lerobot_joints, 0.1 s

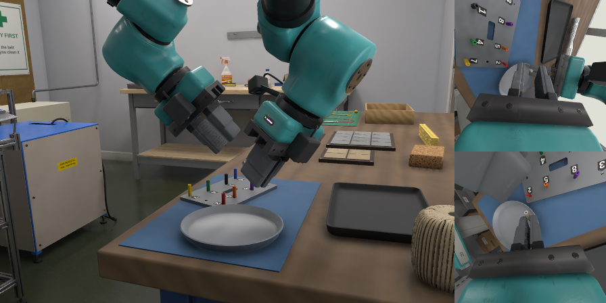R joints -13 55 71 15 62 105, 707 -40 67, -16 52 -84, 97 -9 -24, 5. L joints -15 44 88 28 25 2, 717 28 112, 35 -58 -73, 12 -75 66, 22. Camera 249 -349 224, 77 60 -22, 62 -79 -2
{"right_j1.pos": -12.5, "right_j2.pos": 54.7, "right_j3.pos": 70.9, "right_j4.pos": 15.4, "right_j5.pos": 62.0, "right_j6.pos": 105.3, "right_grip.pos": 5, "left_j1.pos": -14.5, "left_j2.pos": 44.3, "left_j3.pos": 88.0, "left_j4.pos": 28.1, "left_j5.pos": 25.1, "left_j6.pos": 2.3, "left_grip.pos": 23}

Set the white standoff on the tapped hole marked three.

{"right_j1.pos": -10.4, "right_j2.pos": 55.7, "right_j3.pos": 68.5, "right_j4.pos": 25.2, "right_j5.pos": 62.5, "right_j6.pos": 94.1, "right_grip.pos": 0, "left_j1.pos": -15.2, "left_j2.pos": 45.0, "left_j3.pos": 87.6, "left_j4.pos": 28.0, "left_j5.pos": 24.5, "left_j6.pos": 2.9, "left_grip.pos": 23}
